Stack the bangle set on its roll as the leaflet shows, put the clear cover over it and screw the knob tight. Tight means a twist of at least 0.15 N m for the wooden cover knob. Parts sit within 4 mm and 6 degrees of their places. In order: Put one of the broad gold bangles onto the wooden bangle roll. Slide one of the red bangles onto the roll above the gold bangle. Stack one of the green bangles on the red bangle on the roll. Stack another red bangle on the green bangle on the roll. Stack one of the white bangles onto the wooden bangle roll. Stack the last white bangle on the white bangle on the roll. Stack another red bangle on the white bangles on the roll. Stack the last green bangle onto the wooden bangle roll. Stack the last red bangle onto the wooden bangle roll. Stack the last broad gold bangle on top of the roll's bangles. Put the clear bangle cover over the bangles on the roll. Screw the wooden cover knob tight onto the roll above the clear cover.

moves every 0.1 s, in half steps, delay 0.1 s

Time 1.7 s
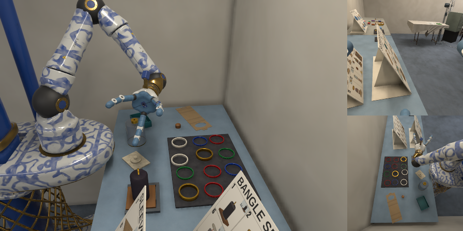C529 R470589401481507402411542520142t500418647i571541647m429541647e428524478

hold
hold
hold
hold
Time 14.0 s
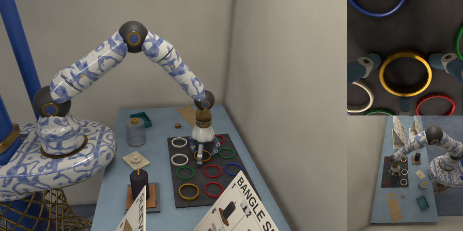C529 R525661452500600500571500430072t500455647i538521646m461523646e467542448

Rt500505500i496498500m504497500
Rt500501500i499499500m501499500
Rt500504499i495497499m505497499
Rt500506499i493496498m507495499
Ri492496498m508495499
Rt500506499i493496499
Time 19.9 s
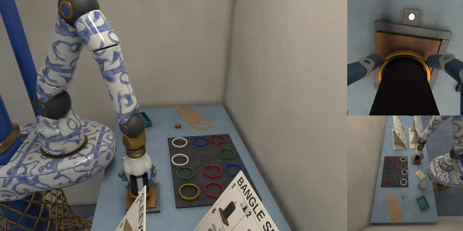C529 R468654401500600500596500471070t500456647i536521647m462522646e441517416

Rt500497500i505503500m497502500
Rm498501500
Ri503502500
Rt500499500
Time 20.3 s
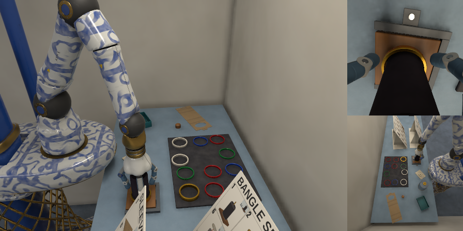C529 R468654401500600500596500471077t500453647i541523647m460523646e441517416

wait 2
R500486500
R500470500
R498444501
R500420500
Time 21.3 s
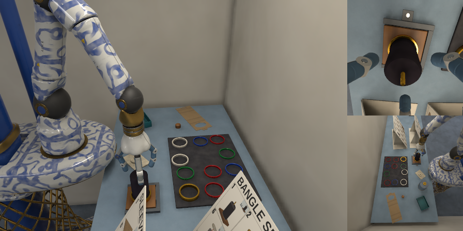C529 R469632401501600500596499472078t500453647i541523647m460523646e421507423

R582482546496502477500
R582506544495504466500
R576518538495504462500
R573520533497504461500
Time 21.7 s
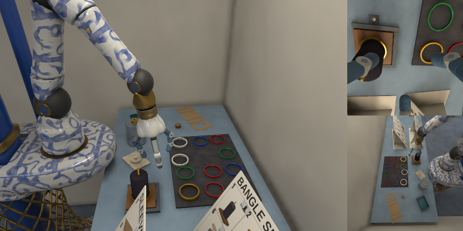C529 R485627410516599496594483470078t500453647i541523647m460523646e420507427

R585524522500504468500
R596528509502504478500
R604530493503504501500
R598530483504504520500
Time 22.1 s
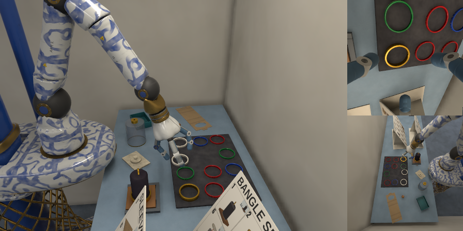C529 R503631414537593494587464467078t500453647i541523647m460523646e430510427

R590532477506504531500
R583538477506504536500
R572550478506502536500
R561560482506502531500
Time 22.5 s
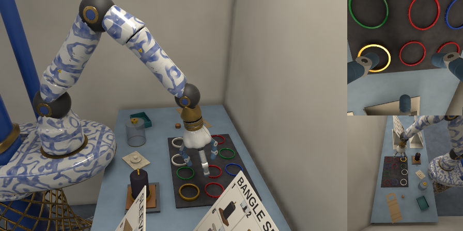C529 R524640410513599498592487463078t500453647i541523647m460523646e458528424

R540558489504502520500
R519546497502500508500
R504526500
hold
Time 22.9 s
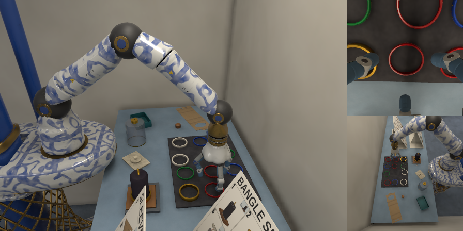C529 R531650408500600500593501462078t500453647i541523647m460523646e467539422

R499500498
hold
hold
hold
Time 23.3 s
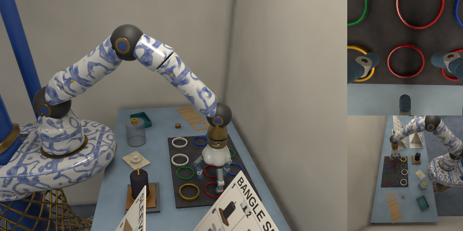C529 R531651408500600500593500463078t500453647i541523647m460523646e467540422

R502516499t500502500i497499500m503498500
R503534496t500503500i496498500m504498500
R503540496t500502500i498499500m502499500
R499538498i501500500m499501500
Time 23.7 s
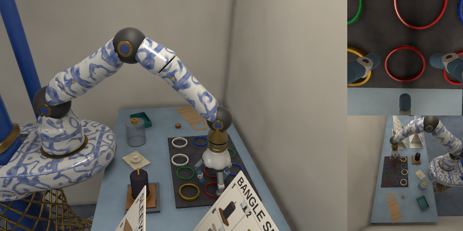C529 R531657408500600500593500463072t500455647i538522647m462522646e470543422

R500528500i501501500
R500520500
Rm499500500
hold
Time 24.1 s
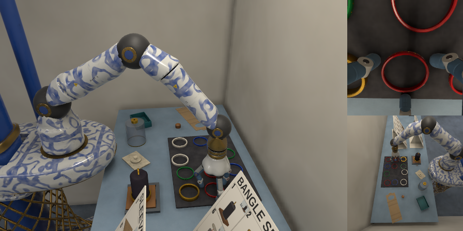C529 R531661408500600500593500463074t500455647i539523647m461523646e471545421

Rt500503500i498498500m502499500
Rt500505500i496497500m504498500
hold
Rt500505500i496498500m504498500
Rt500505500i495498500m504497500
Rt500505500i495498500
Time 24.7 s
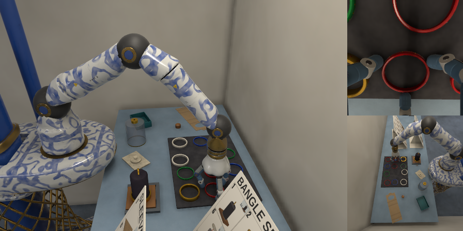C529 R531661408500600500593500463066t500459647i536520647m464521646e471545421

Rt500502500i500501500m499500500
Rt500503499i496498499m504498499
Rm505498499
Ri495497499
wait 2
R500492500
R498476501
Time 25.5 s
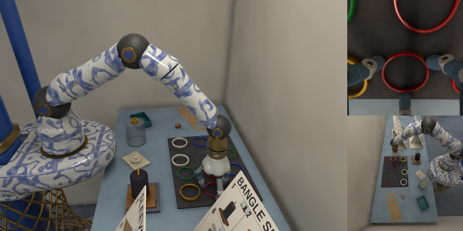C529 R531661408500600500593500463064t500461646i535520647m465520646e471545421

R496448500498500492500
R488426500496500484500
R477418496494498473500
R466422496493498467500
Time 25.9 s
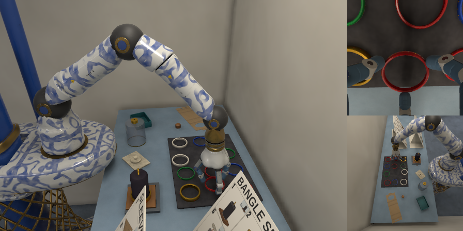C529 R530649408509600498592491463063t500461646i535520647m465520646e462532423

R452428497491498464500
R441434496491496464500
R424442494491496471500
R410450490491496480500
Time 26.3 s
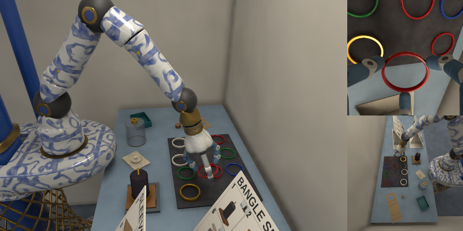C529 R522636407532595494588468466063t500461646i535520647m465520646e446519424

R400458489493496492500
R395466487497496506500
R402474488500498521500
R416478489504498532500
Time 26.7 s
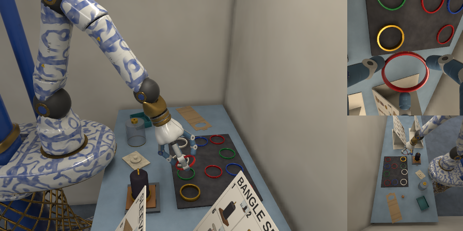C529 R499626404539592490587460470063t500461646i535520647m465520646e421507425

R430482489508498539500
R432484489509498541500
R421488489510498538500
R411498488509498534500
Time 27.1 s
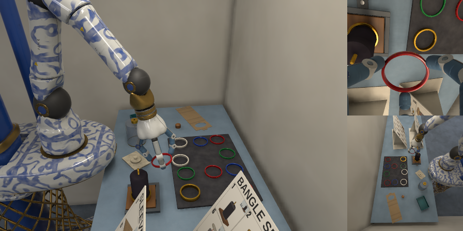C529 R485623402518598495594481471063t500461646i535520647m465520646e417506425

R426528491506498524500
R452554492503498514500
R477554496502500508500
R493538499m505499499
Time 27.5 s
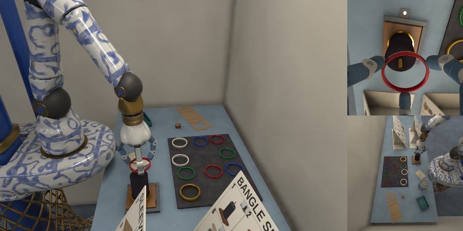C529 R469628400502600500596498472063t500461646i535520647m465520646e417506424

R498518501
R500506500
hold
hold
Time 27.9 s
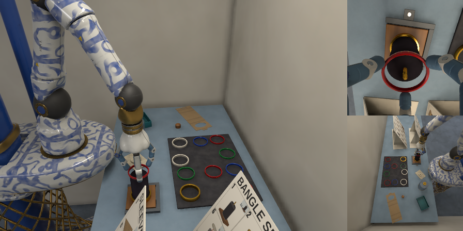C529 R468633400500600500596500471063t500461646i535520647m465520646e421508423

R500508500
R499516498
R499522498
R500526500
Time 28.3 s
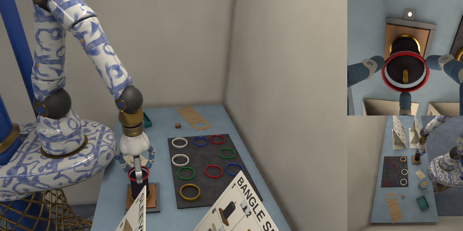C529 R468636400500600500596500471063t500461646i535520647m465520646e424508422

R499538503
R500552500t500502500m501498500
R501562497
R497574504
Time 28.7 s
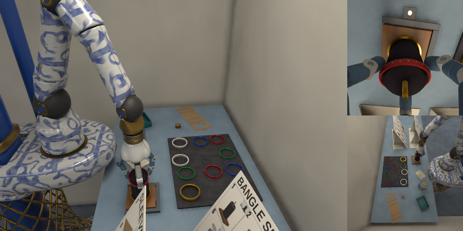C529 R469642399501600498596498471056t500462646i532519646m472517640e429510420

R496580509t500503500
R501568506t500502500m499500505
R498520501t500499500i501500500m499501502
R497502499t500495500i506503500m495503501
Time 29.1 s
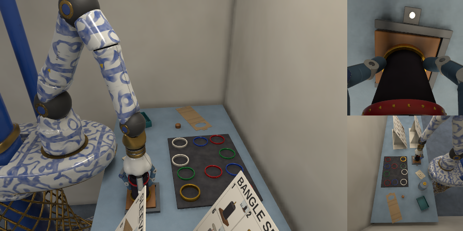C529 R468655400500600499596500471057t500463646i531518646m468518646e441517416

Rt500492500i508504500m493504500
Rt500493500m494504500
hold
hold
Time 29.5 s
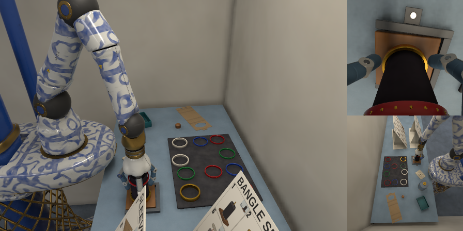C529 R468654400500600500596500471072t500455646i538522646m462522646e441517415

hold
hold
hold
R501494502t500505500i496498500m504497500
R501486502
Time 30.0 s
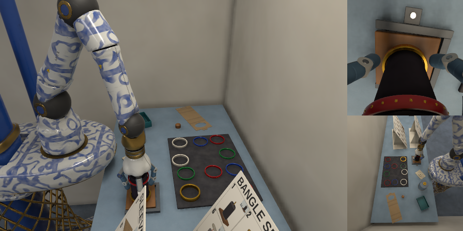C529 R468654400500600500596500471073t500455646i538522646m461523646e441517415

R500480500t500505500m504497500
R500478500t500502500i498499500
R500476500t500504499i494497499m506497499
R500476500t500501500i499500500m501499500
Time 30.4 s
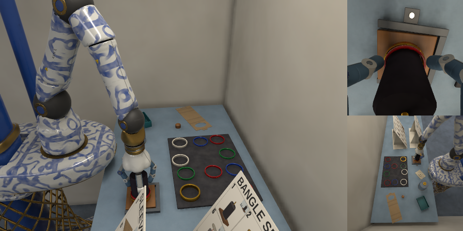C529 R468649400500600500596500471061t500461646i534520646m467519646e436514417

R500478500t500504499i496497499m505497499
R502480499t500499501i501500501m498501501
R502480499
R500482500i502501501
